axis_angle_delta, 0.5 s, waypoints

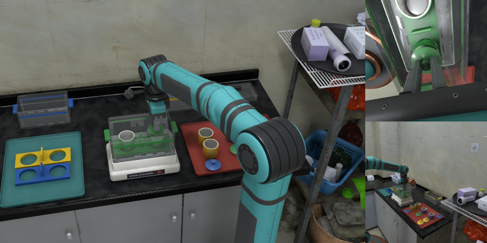R 472 349 897, 0 0 -100, 91 42 0, 16. Base. Camera -653 77 1893, 75 12 -65, 18 -98 2

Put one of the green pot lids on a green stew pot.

position: 0.0 0.0 -1.1; gripper: 0.0
base: 0.0 0.0 0.0
